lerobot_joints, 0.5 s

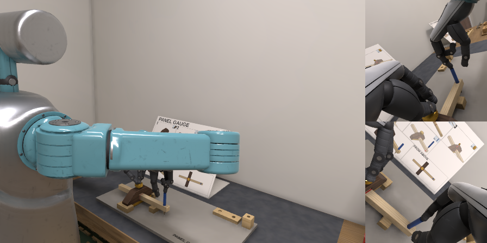R joints 93 45 -104 131 40 -80 95, 430 -147 115, 1 0 -100, 100 0 1, 12, tips 15 28 124, 15 66 126, 6 44 74. L joints 70 39 -88 114 39 -31 54, 439 -20 110, 1 -46 -89, -71 63 -33, 0, tips 14 -42 123, 22 -51 125, 4 -49 124. Torso joints 346. Base. Camera -183 -694 553, 77 59 -23, 61 -79 4
{"right_j1.pos": 92.8, "right_j2.pos": 44.8, "right_j3.pos": -104.2, "right_j4.pos": 131.4, "right_j5.pos": 39.6, "right_j6.pos": -80.2, "right_j7.pos": 94.8, "right_grip.pos": 13, "right_thumb_x.pos": 14.9, "right_thumb_y.pos": 27.8, "right_thumb_z.pos": 124.1, "right_index_x.pos": 14.8, "right_index_y.pos": 66.2, "right_index_z.pos": 125.9, "right_middle_x.pos": 6.4, "right_middle_y.pos": 43.6, "right_middle_z.pos": 74.2, "left_j1.pos": 69.9, "left_j2.pos": 38.7, "left_j3.pos": -87.6, "left_j4.pos": 114.3, "left_j5.pos": 38.5, "left_j6.pos": -30.8, "left_j7.pos": 54.5, "left_grip.pos": 0, "left_thumb_x.pos": 14.2, "left_thumb_y.pos": -41.8, "left_thumb_z.pos": 123.4, "left_index_x.pos": 22.1, "left_index_y.pos": -50.7, "left_index_z.pos": 125.5, "left_middle_x.pos": 4.0, "left_middle_y.pos": -48.7, "left_middle_z.pos": 124.1, "t1.pos": 345.7, "forward.pos": 0.0, "left.pos": 0.0, "turn_left.pos": 0.0}

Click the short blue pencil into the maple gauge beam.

{"right_j1.pos": 92.6, "right_j2.pos": 45.0, "right_j3.pos": -103.7, "right_j4.pos": 129.4, "right_j5.pos": 38.7, "right_j6.pos": -78.8, "right_j7.pos": 93.5, "right_grip.pos": 13, "right_thumb_x.pos": 15.0, "right_thumb_y.pos": 27.7, "right_thumb_z.pos": 124.1, "right_index_x.pos": 15.4, "right_index_y.pos": 66.0, "right_index_z.pos": 125.2, "right_middle_x.pos": 6.5, "right_middle_y.pos": 43.8, "right_middle_z.pos": 73.8, "left_j1.pos": 69.6, "left_j2.pos": 38.5, "left_j3.pos": -87.8, "left_j4.pos": 113.9, "left_j5.pos": 38.6, "left_j6.pos": -30.7, "left_j7.pos": 54.4, "left_grip.pos": 0, "left_thumb_x.pos": 14.3, "left_thumb_y.pos": -43.0, "left_thumb_z.pos": 122.8, "left_index_x.pos": 21.4, "left_index_y.pos": -48.9, "left_index_z.pos": 125.6, "left_middle_x.pos": 4.0, "left_middle_y.pos": -48.8, "left_middle_z.pos": 124.8, "t1.pos": 345.6, "forward.pos": 0.1, "left.pos": 0.1, "turn_left.pos": 0.0}
